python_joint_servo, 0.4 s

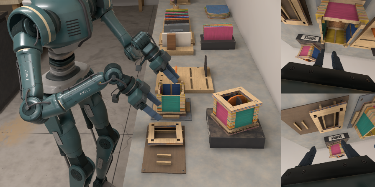R joints 30 38 -29 109 41 -71 14, 553 -197 130, 63 28 -73, -40 92 0, 82. L joints 39 -2 -45 97 -7 -103 53, 540 19 145, 64 13 -76, -20 98 0, 24. Torso joints 486. Base. Camera 945 -1049 758, -41 76 -51, 90 44 -6
right.servo_j([0.523, 0.665, -0.502, 1.901, 0.709, -1.235, 0.236])
right.gripper.move(0.082)
left.servo_j([0.688, -0.030, -0.793, 1.685, -0.125, -1.791, 0.930])
left.gripper.move(0.024)
torso.move(0.486)
base.move(0.000, 0.000, 0.000)

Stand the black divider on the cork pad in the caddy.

right.servo_j([0.523, 0.665, -0.502, 1.902, 0.708, -1.235, 0.237])
left.servo_j([0.603, 0.291, -0.652, 1.899, 0.208, -1.571, 0.625])
